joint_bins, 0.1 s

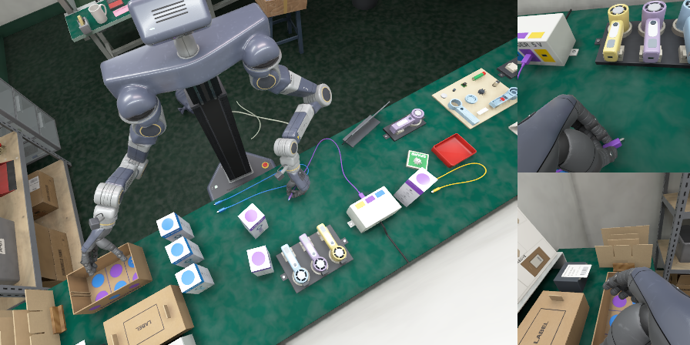R joints 94 39 -61 118 11 -84 90, 427 -518 246, 71 -2 -71, -3 -100 0, 93, tips 15 -7 124, 21 101 125, 3 100 125, -13 101 122, -27 98 106. L joints 76 42 -113 118 16 -80 97, 399 158 41, 2 -40 -92, -76 -60 25, 0, tips 17 -35 125, 16 -52 126, 5 -41 112, -10 -41 57, -22 -41 51. Torso joints 600. Base. Camera 766 -14 1111, -44 7 -90, 39 91 -12

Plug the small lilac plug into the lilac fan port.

128 128 128 128 128 128 128 247 128 128 128 128 128 128 128 128 128 128 128 128 128 128 128 122 124 143 122 139 124 129 0 128 128 128 128 128 128 128 128 128 128 128 128 128 128 128 128 128 128 128
